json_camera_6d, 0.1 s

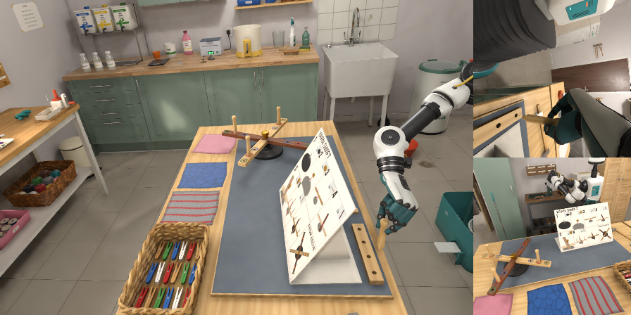R 378 178 798, -43 88 21, 46 41 -78, 3, tips 15 33 124, 16 57 125, 7 45 63, -10 42 56, -22 42 51. Base. Camera 770, -10 -85 -51
{"arm": {"position": [0.378, 0.178, 0.798], "rotation": [0.776, 0.242, 0.583, 0.461, 0.414, -0.785], "gripper": 0.003, "thumb": [0.015, 0.033, 0.124], "index": [0.016, 0.057, 0.125], "middle": [0.007, 0.045, 0.063], "ring": [-0.010, 0.042, 0.056], "little": [-0.022, 0.042, 0.051]}, "base": [0.000, 0.000, 0.000]}

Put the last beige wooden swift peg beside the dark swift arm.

{"arm": {"position": [0.379, 0.178, 0.796], "rotation": [0.775, 0.241, 0.584, 0.462, 0.416, -0.784], "gripper": 0.000, "thumb": [0.017, 0.044, 0.120], "index": [0.018, 0.046, 0.121], "middle": [0.007, 0.045, 0.063], "ring": [-0.011, 0.042, 0.057], "little": [-0.022, 0.042, 0.051]}, "base": [0.004, -0.006, -0.007]}
